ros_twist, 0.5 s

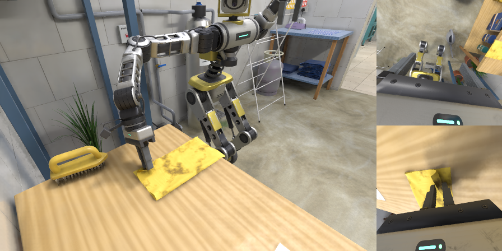R 299 -706 25, 38 -6 -92, -92 -1 -38, 16. L 337 -51 373, 0 0 -100, 0 -100 0, 110. Camera 730 -903 459, -64 54 -54, 66 75 -3

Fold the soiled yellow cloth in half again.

right_twist: {linear: {x: 0.006, y: -0.026, z: -0.002}, angular: {x: 0.08, y: 0.67, z: -0.03}}
right_gripper: {position: 0.040}
left_twist: {linear: {x: 0.000, y: 0.000, z: 0.000}, angular: {x: 0.00, y: 0.00, z: 0.00}}
left_gripper: {position: 0.110}
